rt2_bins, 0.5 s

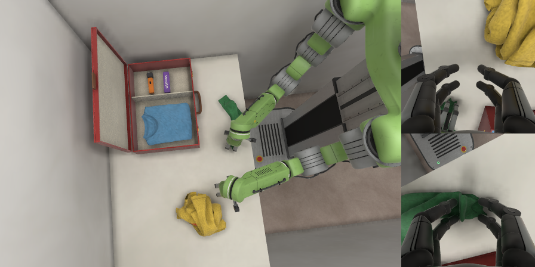R 393 60 16, 0 0 -100, 37 93 0, 38, tips 18 -27 146, 18 27 147, -18 27 147, -18 -27 146. L 454 282 111, 0 0 -100, 100 9 0, 33, tips 18 25 147, 18 -25 147, -18 -25 147, -18 25 147. Base. Camera 565 253 1257, -2 -19 -98, -99 11 -1

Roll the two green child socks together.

0 128 128 127 128 128 128 255 128 142 124 128 108 121 128 107 121 128 147 122 128 128 128 128 128 128 187 128 128 128 128 128 128 128 128 128 128 128 128 128 128 128
